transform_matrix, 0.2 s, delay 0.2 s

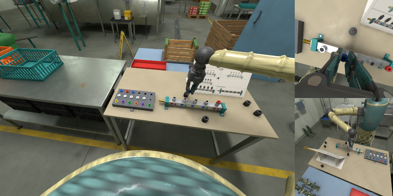R 684 -183 121, 0 1 -100, -1 -100 -1, 18. Base. Camera 129 11 617, 66 10 -74, 15 -99 0
matrix: 1.000 -0.005 0.004 0.684 -0.005 -1.000 0.014 -0.183 0.004 -0.014 -1.000 0.121; gripper: 0.018
base: 0.000 0.000 0.000

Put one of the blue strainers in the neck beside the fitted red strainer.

matrix: 1.000 -0.006 0.002 0.671 -0.006 -1.000 0.008 -0.274 0.002 -0.009 -1.000 0.120; gripper: 0.010
